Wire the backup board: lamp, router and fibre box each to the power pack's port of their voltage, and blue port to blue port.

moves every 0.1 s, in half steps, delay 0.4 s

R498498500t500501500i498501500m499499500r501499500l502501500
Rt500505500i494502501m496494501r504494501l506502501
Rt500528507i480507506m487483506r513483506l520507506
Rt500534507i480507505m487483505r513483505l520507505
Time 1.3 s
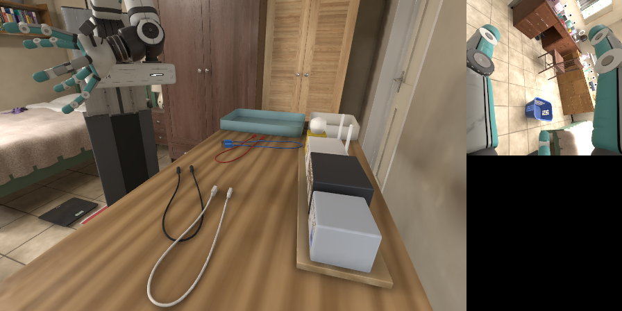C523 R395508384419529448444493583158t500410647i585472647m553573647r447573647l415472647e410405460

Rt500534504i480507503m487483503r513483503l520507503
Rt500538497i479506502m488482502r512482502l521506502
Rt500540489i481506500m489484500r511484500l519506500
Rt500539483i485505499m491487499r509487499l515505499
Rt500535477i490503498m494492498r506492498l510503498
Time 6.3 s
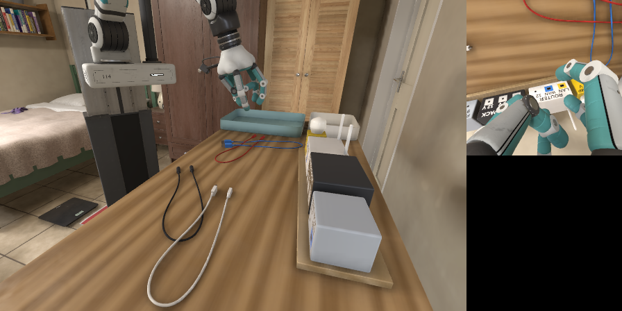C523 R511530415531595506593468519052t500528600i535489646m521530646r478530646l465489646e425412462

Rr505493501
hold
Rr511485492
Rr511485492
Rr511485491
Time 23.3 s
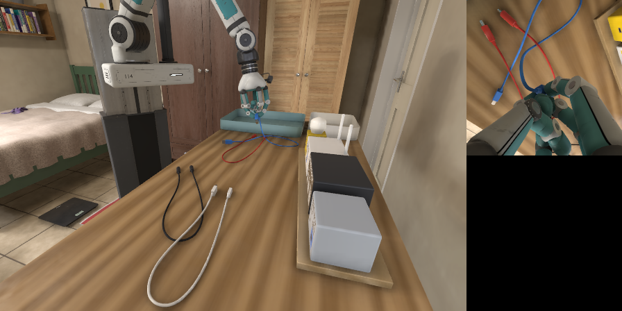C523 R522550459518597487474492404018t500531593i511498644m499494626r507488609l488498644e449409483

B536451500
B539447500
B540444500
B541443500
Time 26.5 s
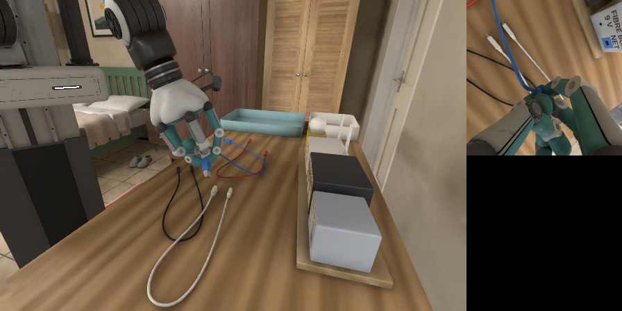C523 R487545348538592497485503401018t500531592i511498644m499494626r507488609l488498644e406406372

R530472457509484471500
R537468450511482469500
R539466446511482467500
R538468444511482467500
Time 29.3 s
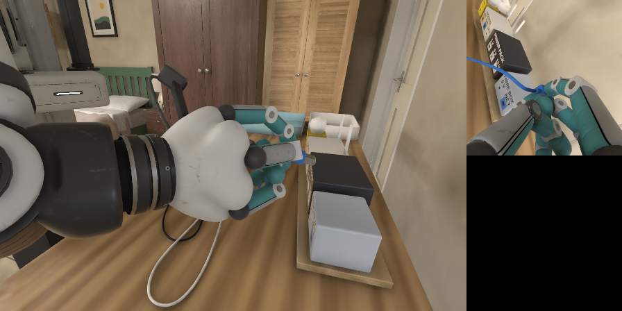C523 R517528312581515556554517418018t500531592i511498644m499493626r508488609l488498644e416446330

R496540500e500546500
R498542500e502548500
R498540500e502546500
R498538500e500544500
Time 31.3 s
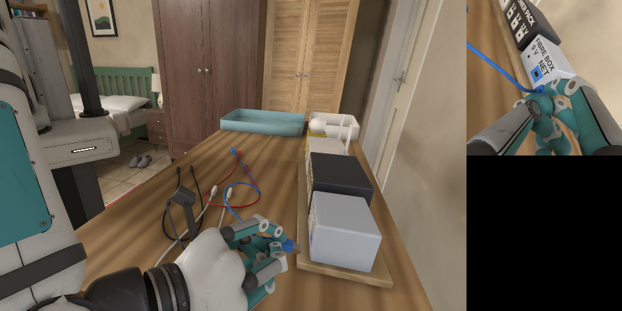C523 R517563312581515556554517418019t500531592i511498644m499493626r508488609l488498644e416482330

R518516540
R517512532
R514508523
R513502513
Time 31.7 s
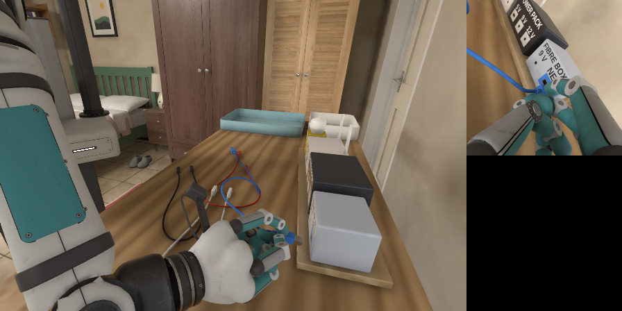C523 R520566320581515556554517418019t500531591i511498644m499493626r508488609l488498644e419482333

R508500503
R506498499
R504498500
R504498500
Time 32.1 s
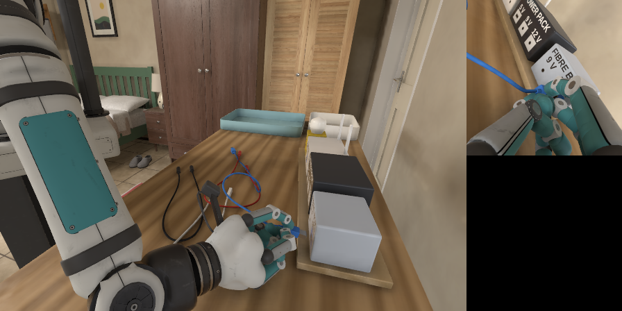C523 R524569326581515556554517418019t500531592i511498643m499493626r508488609l488498644e422483335

R504498500
R504498500
R504500500504502504500
R504502500507506509500
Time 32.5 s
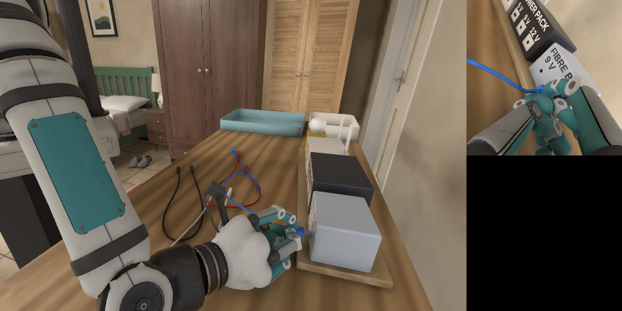C523 R526569326581515556554517418019t500531591i511498643m499493626r508488609l488498644e423484336

R504504500509510511500
R504504500509510509500
R504506500507508505500
R504504502
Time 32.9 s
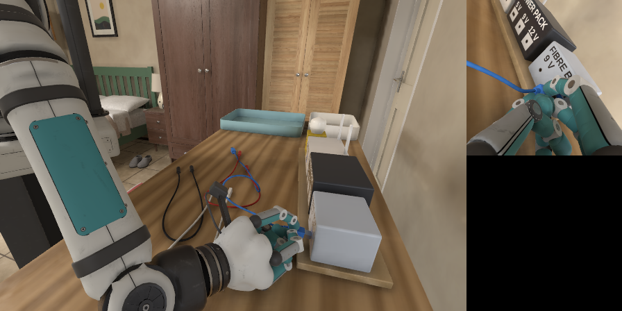C523 R526570326581515556553520418019t500531592i511496643m499493625r508488609l488496644e423485336

R506498503m491492485
R507490505r505495484
R504494500
R501502492i487507491l520499488
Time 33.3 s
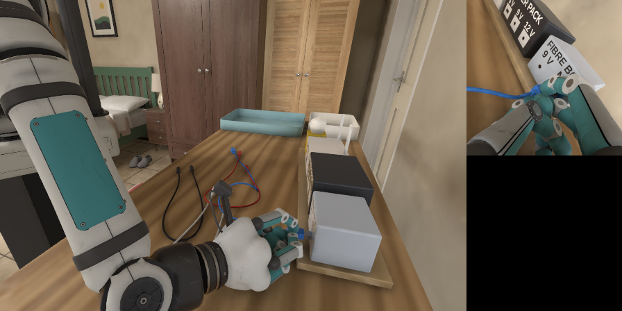C523 R527571326584517552547527416019t500531591i509493642m499493626r508488609l487497645e423483336

R502502498i488508491l520498488
R505498510i488510491l519497489
R502494504500500500500
R501494490
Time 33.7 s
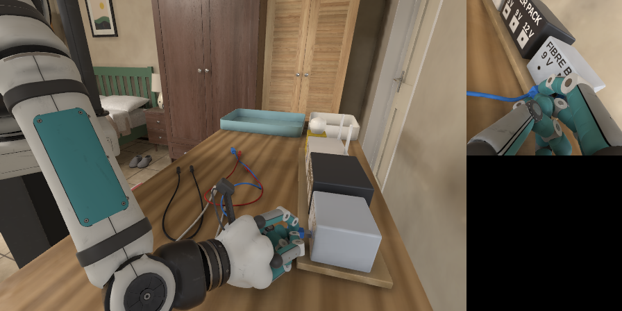C523 R527570326584517552547528416019t500531591i508491641m499493625r508488609l486499644e423483337

R503498494
R505504506
R505496508
R506490499
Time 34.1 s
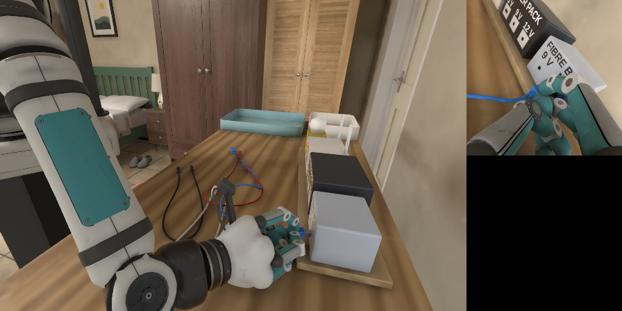C523 R528570326583518552547528416019t500531591i508491642m499493625r508488609l487499644e424483337

R506496495
R505504493
R506502497
R506496503
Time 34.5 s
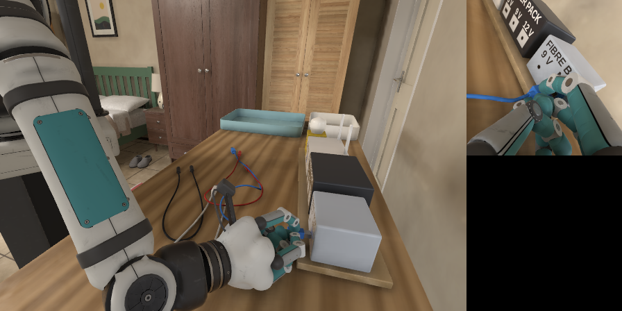C523 R528571326583518552547528416019t500531591i508491642m499493625r508488609l487499644e424483337

hold
hold
hold
R506500499
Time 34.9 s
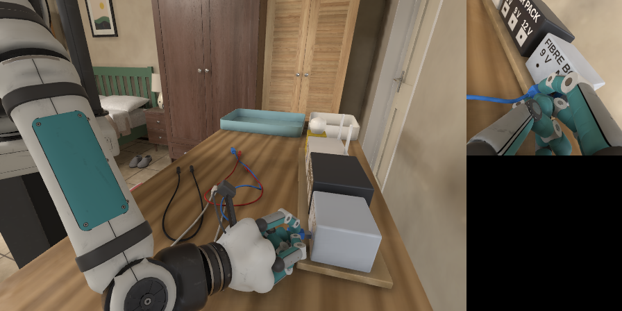C523 R528571325583518552547528416020t500531592i508490642m499492625r508488608l487498644e424484336

R504502500
R504496502
R504490504
R504494498
R503500490
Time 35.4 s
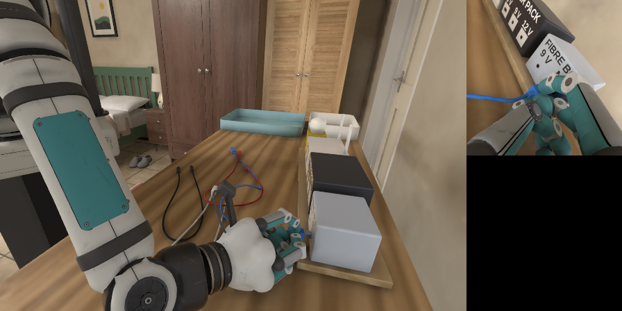C523 R528571325583517552547528416020t500531591i508490642m499492625r508488608l487498644e424484336

R504500500
R507496513
R505492506
R503492490
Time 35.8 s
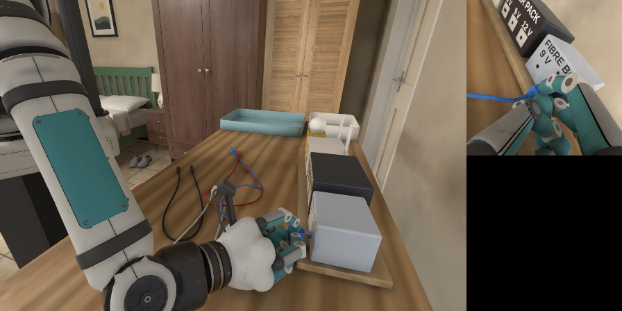C523 R528571325583518552547528416020t500531592i508490642m499492625r508488608l487498644e423483337

R503498494
R507504507
R507496507
R506488501
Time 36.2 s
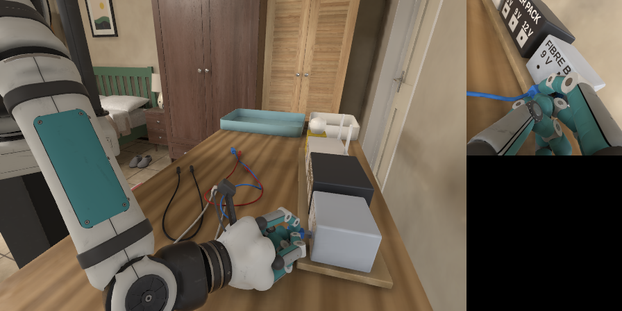C523 R528570325583518552547528416020t500531591i508490642m499492625r508488608l487498644e424483337

R504496496
R504504496
R506502499
R506496503
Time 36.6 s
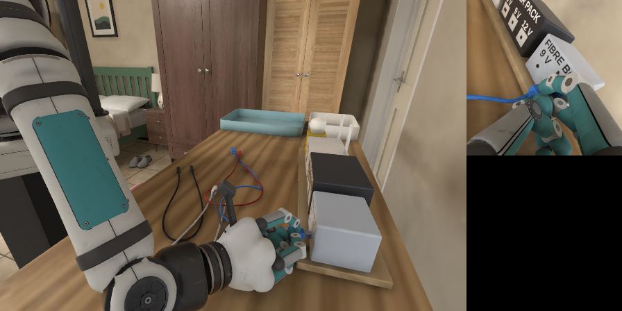C523 R528570325583518552547528416020t500531592i508490642m499492625r508488608l487498644e424484336

hold
R506496503
hold
hold
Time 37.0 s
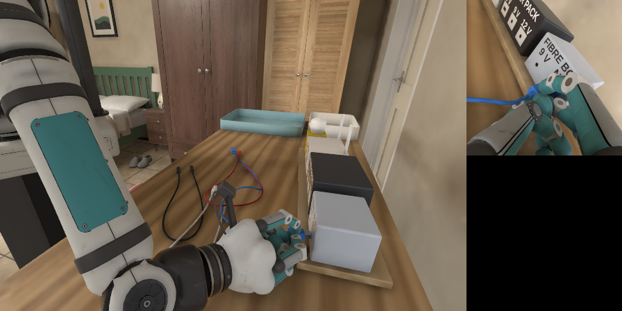C523 R528571324583518552547528416020t500531590i508490642m499492625r508488608l487497644e424484336

R504500502
R504504502
R505496506
R505490506
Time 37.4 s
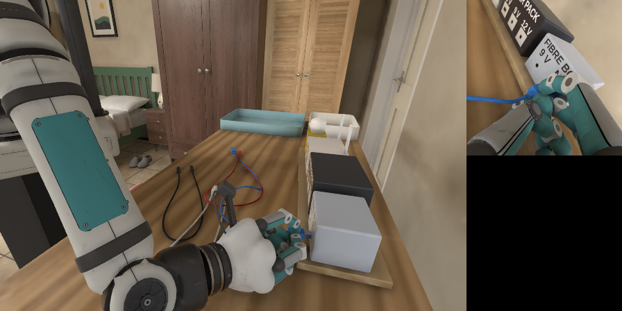C523 R528571325583517552547528416020t500531591i508490642m499492625r508488608l487497644e424484336

R504494498
R503500492
R504500502
R507496513
R505494506
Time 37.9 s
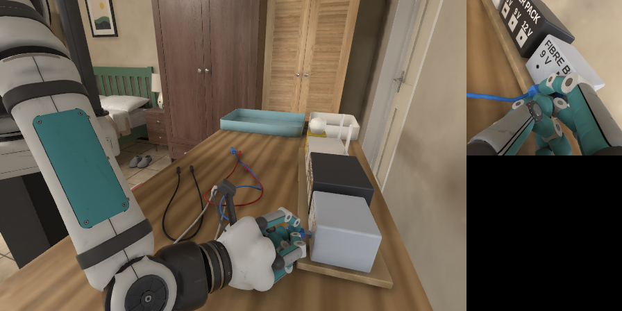C523 R528570325583518552547528416020t500531590i509491642m499492625r508488608l487497644e423483337

R503492490
R503498494
R507504507
R507496509
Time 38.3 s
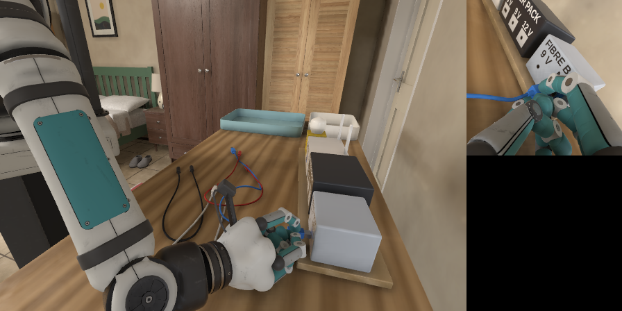C523 R528571326583517552547528416020t500531591i508491642m499492625r508488608l487498644e424484337

R504490502
R504496496
R503504494
R506502499
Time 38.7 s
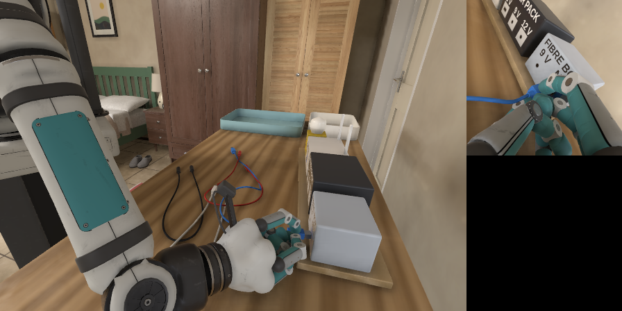C523 R528571325583517552547528416020t500531590i508490642m499492625r508488608l487497644e424484336

R506496503
hold
R506496503
hold
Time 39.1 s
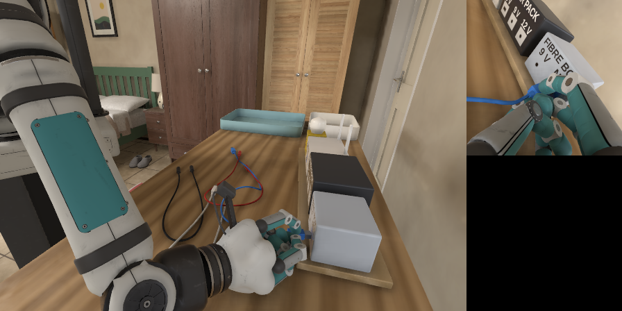C523 R528571324583517552547528416020t500531591i509490642m499492625r508488608l487497644e423484336

hold
hold
R498496504
R492496505
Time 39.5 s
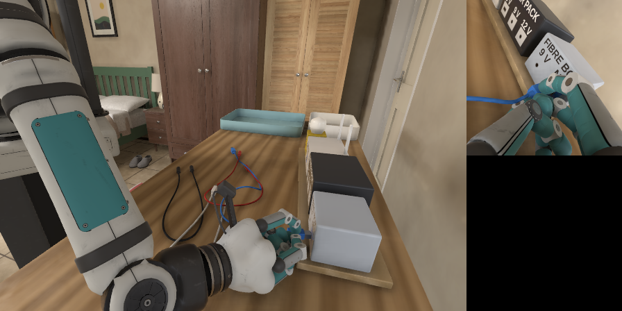C523 R528571325583517552547528416020t500531591i509490642m499492625r508488608l487497644e424484336

R492496505
hold
hold
hold
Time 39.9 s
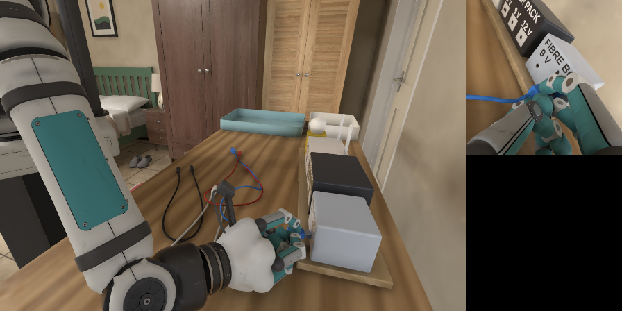C523 R528570325583517552547528416020t500531591i509492642m499492625r508488608l487498644e423484336

hold
hold
hold
R498496500
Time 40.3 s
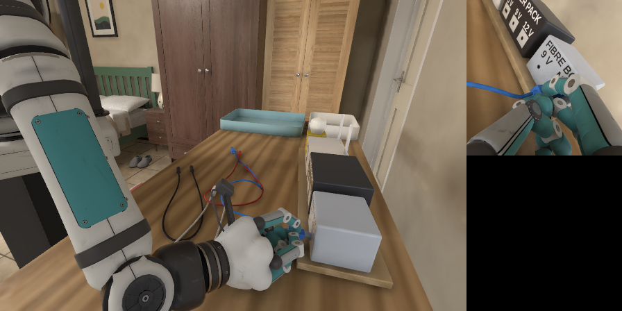C523 R527570326584517552547528416020t500531591i510495642m499492625r508487608l487498644e423483337

hold
hold
hold
R494496501
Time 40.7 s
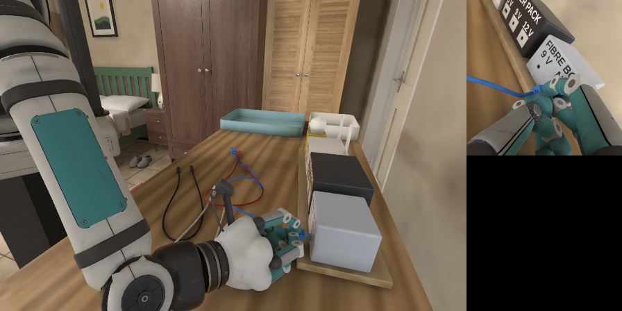C523 R527570325584517552547528416020t500531590i510495642m499492625r508488608l487498644e423483337

R492498501
hold
R496498502
hold
hold
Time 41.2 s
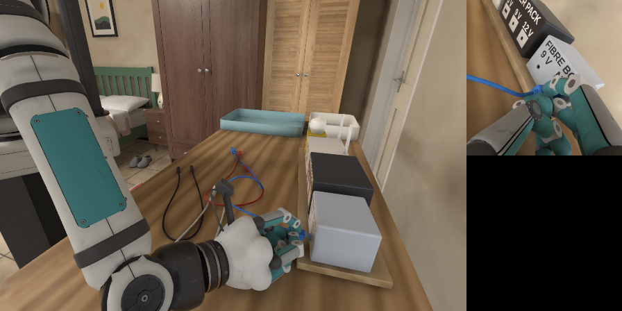C523 R527570325584517552547528416020t500531591i510496642m499492625r508487608l487498644e423483337

R482488504498498498500
R468478505492498499500
R468478505480494498500
R476484504470488497500
